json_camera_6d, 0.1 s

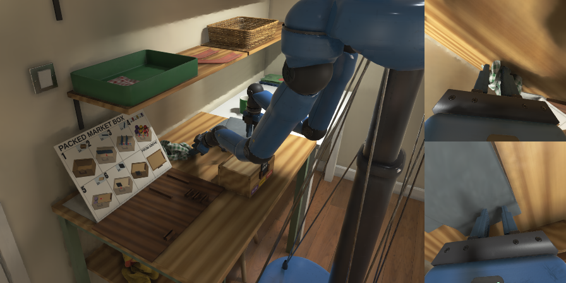R 191 -27 1602, -1 88 48, 68 36 -64, 30. L -87 37 1559, -54 30 78, -36 76 -54, 27. Base. Camera 815, 0 -88 -48
{"right": {"position": [0.191, -0.027, 1.602], "rotation": [0.733, -0.324, 0.599, 0.681, 0.356, -0.640], "gripper": 0.030}, "left": {"position": [-0.087, 0.037, 1.559], "rotation": [0.758, 0.575, 0.308, -0.359, 0.762, -0.539], "gripper": 0.027}, "base": [0.000, 0.000, 0.000]}

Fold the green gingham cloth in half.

{"right": {"position": [0.191, -0.027, 1.602], "rotation": [0.732, -0.324, 0.599, 0.681, 0.356, -0.640], "gripper": 0.030}, "left": {"position": [-0.089, 0.036, 1.564], "rotation": [0.758, 0.575, 0.307, -0.360, 0.762, -0.539], "gripper": 0.017}, "base": [0.000, 0.000, 0.000]}
